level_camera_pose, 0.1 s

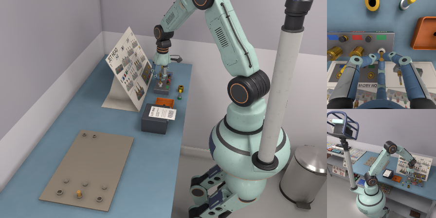R 26 723 1244, -1 100 0, -61 0 -79, 8, tips 0 -12 146, 10 6 146, -11 6 146. Base. Camera 807, 3 60 80, 100 -6 0
R506681561499600500439500421008t500500500i500500500m500500500 B500500500

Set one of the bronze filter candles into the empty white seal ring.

R506681561499600500439500421000t500504499i496498498m505498498
